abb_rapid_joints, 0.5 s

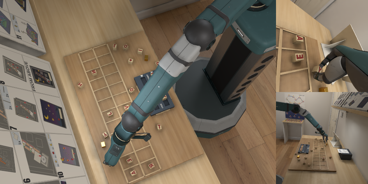R joints -23 84 49 8 -23, 745 296 40, 16 -18 -97, 75 66 0, 8, tips 15 29 125, 16 60 126, 6 44 71. Torso joints 779. Base. Camera 753 526 1206, -17 -35 -92, -92 38 2
MoveAbsJ [-23.2,84.2,48.6,7.8,-22.6], vmax, fine, tool0;
g_MoveTo 8.3;
Set_thumb [15.2,28.6,124.8];
Set_index [15.6,60.1,125.7];
Set_middle [6.4,43.8,71.3];
Set_torso [778.5];
Set_base [0.0,0.0,0.0];

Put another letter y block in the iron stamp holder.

MoveAbsJ [-22.1,85.0,46.4,11.5,3.3], vmax, fine, tool0;
g_MoveTo 0.0;
Set_thumb [15.8,32.6,124.1];
Set_index [16.1,56.7,124.8];
Set_middle [6.4,43.6,71.6];
Set_base [0.1,0.0,0.0];
